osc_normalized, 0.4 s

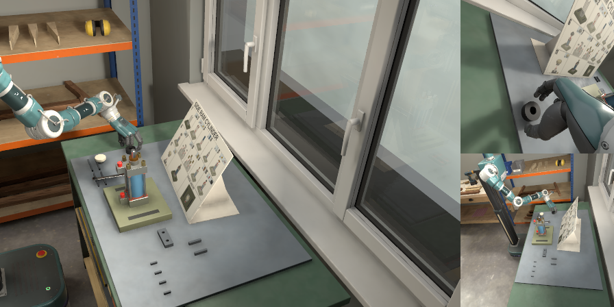R 560 2 824, 1 0 -100, 72 -69 1, 58, tips 15 10 124, 24 83 125, 6 84 125, -10 40 66, -21 39 60. Base. Camera 176 -1648 1920, 39 74 -56, 90 -43 6

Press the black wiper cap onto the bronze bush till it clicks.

[0.002, 0.001, -0.066, 0.000, 0.000, 0.000, -0.22, 0.000, 0.000, 0.000, 0.000, 0.000, 0.000, 0.000, 0.000, 0.000, 0.000, 0.000, 0.000, 0.000, 0.000, 0.000, 0.000, 0.000, 0.000]
